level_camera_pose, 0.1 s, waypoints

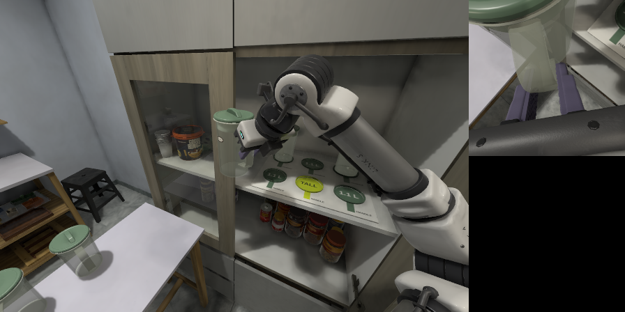R 35 201 386, -28 78 57, 90 0 44, 22. Base. Head 14 29. Camera 1472, 0 48 88, 100 0 0
R509550347472578557590500544022 B500500500 E500500

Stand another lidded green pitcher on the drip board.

R527552356479577560594500533000 E504502
